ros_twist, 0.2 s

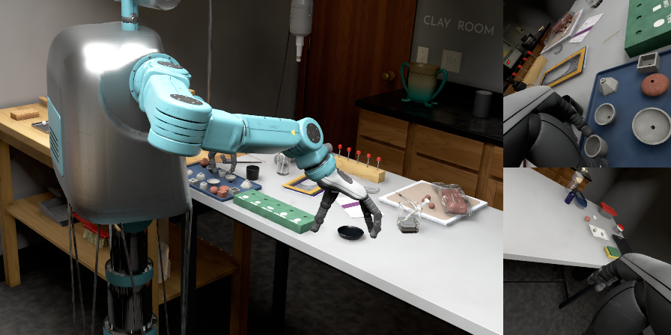R 323 -504 222, 0 1 -100, 91 -42 0, 96, tips 15 -12 123, 21 106 124, 4 106 125. L 400 345 30, 0 0 -100, -88 48 0, 20, tips 15 -22 125, 15 -71 126, 6 -44 74. Base. Camera -394 -1588 829, 39 85 -35, 91 -41 4

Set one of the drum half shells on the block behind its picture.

right_twist: {linear: {x: 0.000, y: 0.000, z: 0.000}, angular: {x: 0.00, y: 0.00, z: 0.00}}
right_gripper: {position: 0.096}
right_thumb: {thumb_x: 0.000, thumb_y: 0.000, thumb_z: 0.000}
right_index: {index_x: 0.000, index_y: 0.000, index_z: 0.000}
right_middle: {middle_x: 0.000, middle_y: 0.000, middle_z: 0.000}
left_twist: {linear: {x: 0.000, y: 0.000, z: 0.000}, angular: {x: 0.00, y: 0.00, z: 0.00}}
left_gripper: {position: 0.019}
left_thumb: {thumb_x: 0.000, thumb_y: -0.015, thumb_z: 0.000}
left_index: {index_x: 0.000, index_y: 0.015, index_z: 0.000}
left_middle: {middle_x: 0.000, middle_y: 0.000, middle_z: 0.000}
cmd_vel: {linear: {x: 0.000, y: 0.000}, angular: {z: 0.00}}
